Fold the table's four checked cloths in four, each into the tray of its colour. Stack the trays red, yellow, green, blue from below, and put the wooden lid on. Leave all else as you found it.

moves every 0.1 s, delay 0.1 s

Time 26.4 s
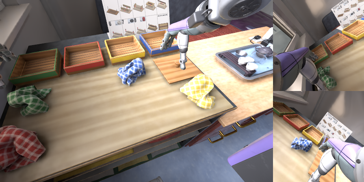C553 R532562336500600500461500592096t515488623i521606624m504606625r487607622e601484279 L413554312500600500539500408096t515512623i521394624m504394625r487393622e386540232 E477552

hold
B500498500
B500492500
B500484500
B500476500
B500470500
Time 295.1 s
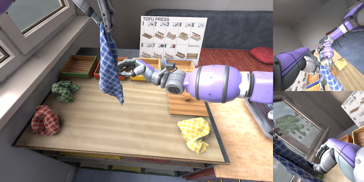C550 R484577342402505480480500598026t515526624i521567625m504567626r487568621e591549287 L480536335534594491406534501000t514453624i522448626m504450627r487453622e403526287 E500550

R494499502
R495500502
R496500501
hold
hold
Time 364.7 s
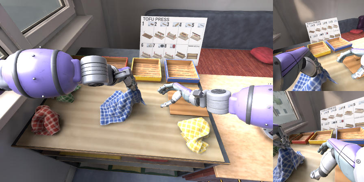C550 R531612333426567501501500600070t515504624i521589626m504589626r487589622e614544265 L499596335541591497492500400000t514457623i522451625m503449626r488453622e406541288 E500550

hold
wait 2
Lt507460476i496524486m503517491
hold
hold
Lm503517491
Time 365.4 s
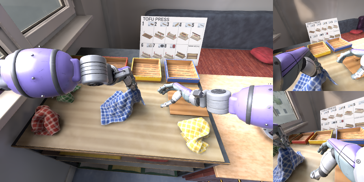C550 R531612333426567501501500600070t515504624i521589626m504589626r487589622e614544265 L499596335542591496492500400000t513457623i522452625m502449627r488453622e406541288 E500550

hold
hold
R503500500 L504501500
R507499500 L507502500
R512498500 L511503500
R515498500 L514504500
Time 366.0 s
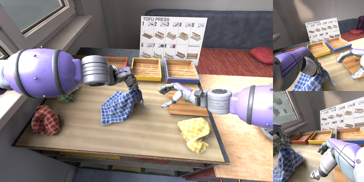C550 R532612333426567501501500600070t515504624i521589626m504589626r487589622e614544264 L500596335542591496492500400000t513456623i522452625m503449627r488453622e407542288 E500550

R515498500 L515506499e512503508
R513498500 L514507499
R511498500 L512508500500500499500
R509498500 L510508500
R508499500 L510510500
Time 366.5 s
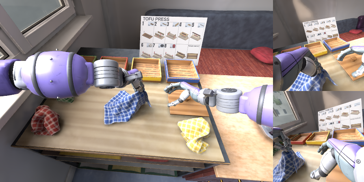C550 R539611333426567501501500600070t515504624i521589626m504589626r487589622e617541261 L507599335542591496492500400000t513456623i522452625m503449627r488453622e412544292 E500550

R508498500 L509511500
R506498500 L508513500
R505498500 L507514500
R503499500 L505512500
R502499500 L504509499
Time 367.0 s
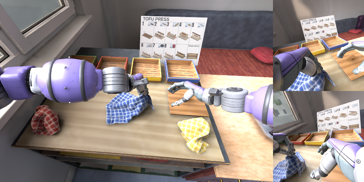C550 R542610333426567501501500600070t515504624i521589626m504589626r487589622e618540259 L511605335542590496492500400000t513456623i522452625m503449627r488453622e417549293 E500550

R501499500
hold
hold
hold
R500497498500501502500t500503500i500499500m500497500r500498500 L498494502501498501500
